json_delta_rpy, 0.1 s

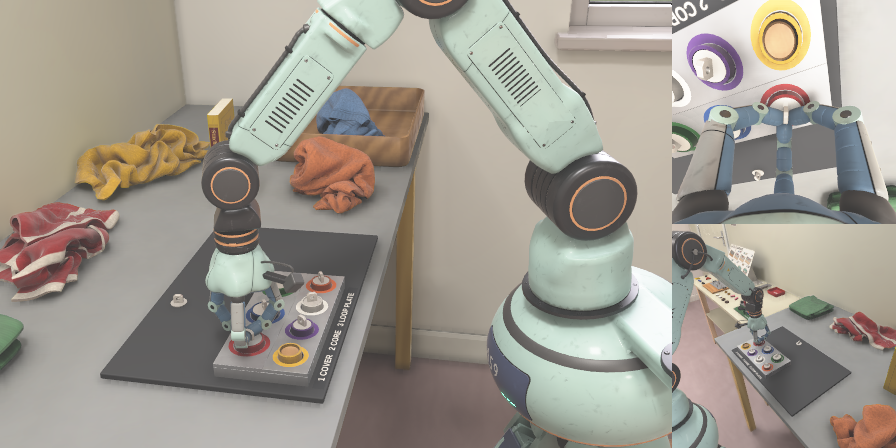R 454 -27 42, 0 0 -100, 95 31 0, 2, tips 0 -8 133, 9 7 133, -6 4 131. Base. Camera 484 840 633, -17 -88 -44, -98 20 -3

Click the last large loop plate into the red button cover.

{"arm": {"grip": 0.00, "thumb": {"thumb_x": 0.0, "thumb_y": -7.0, "thumb_z": 5.0}, "index": {"index_x": 8.0, "index_y": 6.0, "index_z": 7.0}, "middle": {"middle_x": -6.0, "middle_y": 4.0, "middle_z": 6.0}}}
